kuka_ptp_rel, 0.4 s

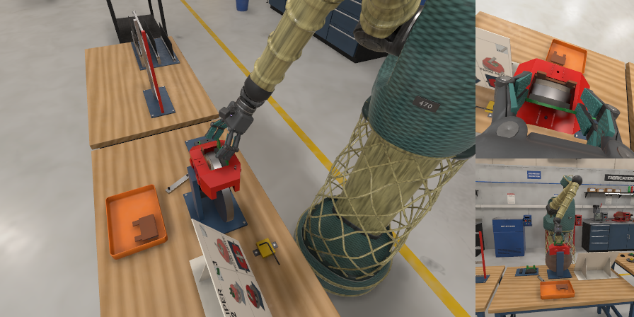R joints 131 -11 -30 138 -27 41 -134, 579 -429 357, 54 -24 -81, -39 -92 1, 88. Torso joints 802. Base. Camera 986 34 944, -51 -47 -72, -68 73 1

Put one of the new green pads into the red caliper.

PTP_REL {A1 -1.26, A2 0.49, A3 0.34, A4 -0.34, A5 1.31, A6 0.76, A7 -1.00}
GRIP(77.9)
SET_torso({t1 0.9})
